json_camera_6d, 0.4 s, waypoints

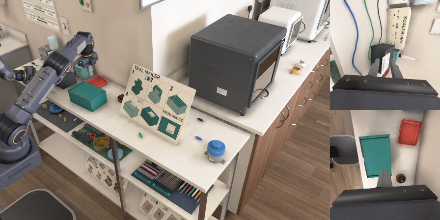R -429 -210 1700, -3 74 67, 57 -54 62, 0. L -768 -217 1877, 61 -8 79, 28 -91 -31, 32. Base. Camera 1937, -1 -79 -62
{"right": {"position": [-0.429, -0.210, 1.700], "rotation": [-0.824, -0.396, 0.405, 0.566, -0.543, 0.620], "gripper": 0.000}, "left": {"position": [-0.768, -0.217, 1.877], "rotation": [-0.738, -0.411, 0.536, 0.281, -0.908, -0.311], "gripper": 0.032}, "base": [0.000, 0.000, 0.000]}

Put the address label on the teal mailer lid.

{"right": {"position": [-0.428, -0.210, 1.700], "rotation": [-0.824, -0.396, 0.405, 0.566, -0.542, 0.621], "gripper": 0.000}, "left": {"position": [-0.746, -0.219, 1.903], "rotation": [-0.738, -0.411, 0.536, 0.280, -0.908, -0.311], "gripper": 0.032}, "base": [0.000, 0.000, 0.000]}
